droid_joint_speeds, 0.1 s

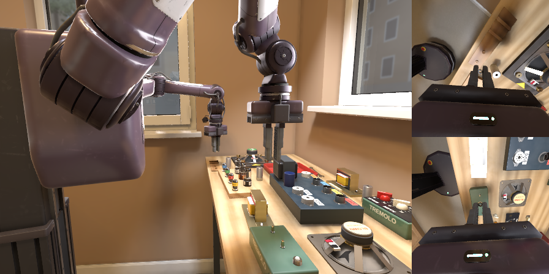R joints 143 32 -126 118 -66 37 94, 415 -134 218, -1 -1 -100, 97 -25 0, 9. L joints 115 63 -123 75 -82 13 25, 504 481 103, 0 0 -100, 97 25 0, 9. Torso joints 685. Base. Camera 120 -562 338, 30 94 -15, 95 -31 -2

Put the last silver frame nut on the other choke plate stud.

[-0.58, -0.49, -0.11, -0.16, 0.49, -0.50, -0.35, 0.93, 0.55, -0.17, -0.32, 0.81, 0.03, 0.20, 0.73, 0.94, 0.003, 0.000, 0.000, 0.00]
